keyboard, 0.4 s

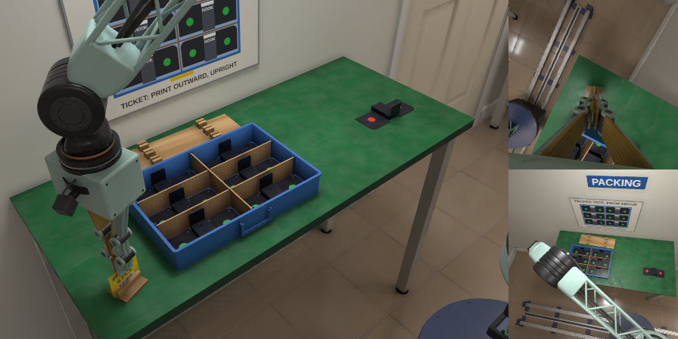R -243 685 580, 0 100 0, -86 0 52, 0. Camera 758, 0 63 77, 100 1 0

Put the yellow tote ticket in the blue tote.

> d2 r49 w1 e1
